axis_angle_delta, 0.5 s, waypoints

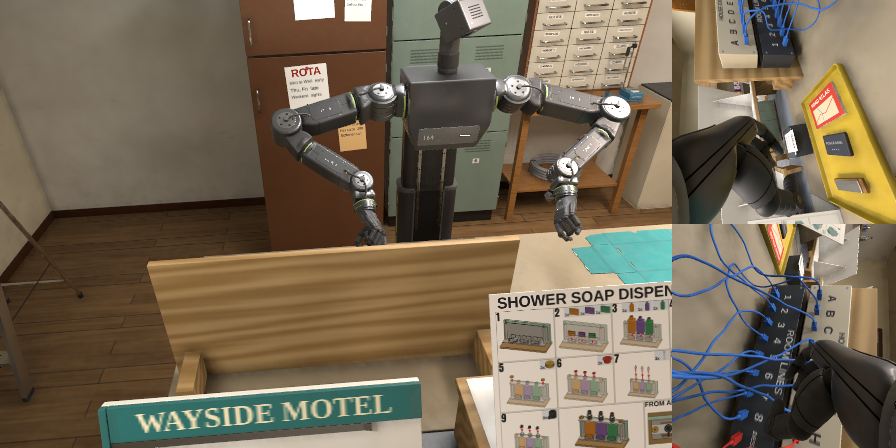R 467 -302 185, 56 -47 -68, 64 77 0, 16, tips 14 19 90, 14 60 91, 5 37 62, -9 34 55, -18 33 50. L 473 290 190, 57 45 -68, -62 78 0, 16, tips 14 -19 91, 14 -60 92, 6 -36 63, -8 -34 55, -18 -33 50. Base. Camera 1599 -432 1019, -84 4 -54, 7 100 -4

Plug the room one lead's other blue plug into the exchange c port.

right position: 0.0 0.0 0.0; gripper: 1.6; thumb: 0.0 0.0 0.0; index: 0.0 0.0 0.0; middle: 0.0 0.0 0.0; ring: 0.0 0.0 0.0; little: 0.0 0.0 0.0
left position: -0.3 1.7 -0.5; rotation: 0.19 0.00 0.98 1.9; gripper: 1.6; thumb: 0.0 0.1 0.0; index: 0.0 0.0 0.0; middle: 0.0 0.0 0.0; ring: 0.0 0.0 0.0; little: 0.0 0.0 0.0
base: 0.0 0.0 0.0
